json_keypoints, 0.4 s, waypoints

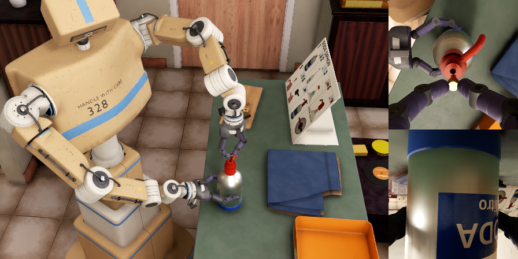R 483 133 81, 51 79 -34, -84 54 0, 79, tips 0 -49 145, 0 46 146. L 488 133 263, 0 -2 -100, 45 89 -2, 8, tips 0 12 146, 0 -12 146. Base. Camera 1022 -728 1326, -45 57 -69, 80 60 -4
{"right": {"points": [421.8, 38.4, 122.4, 524.3, 106.5, 81.2, 441.3, 160.0, 81.6], "thumb": [0.0, -49.3, 145.5], "index": [0.0, 46.0, 146.2]}, "left": {"points": [487.9, 135.4, 383.0, 493.7, 145.3, 262.8, 481.3, 120.6, 263.3], "thumb": [0.0, 12.4, 145.5], "index": [0.0, -11.8, 146.3]}, "base": [0.0, 0.0, 0.000]}

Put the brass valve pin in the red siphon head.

{"right": {"points": [421.8, 38.2, 122.6, 518.0, 110.4, 81.4, 447.6, 155.8, 81.7], "thumb": [0.0, -7.7, 135.9], "index": [0.0, -10.9, 125.2]}, "left": {"points": [486.2, 137.5, 381.9, 490.3, 144.0, 261.7, 481.4, 126.1, 262.1], "thumb": [0.0, 5.0, 142.4], "index": [0.0, 0.8, 141.0]}, "base": [0.1, -0.2, 0.000]}
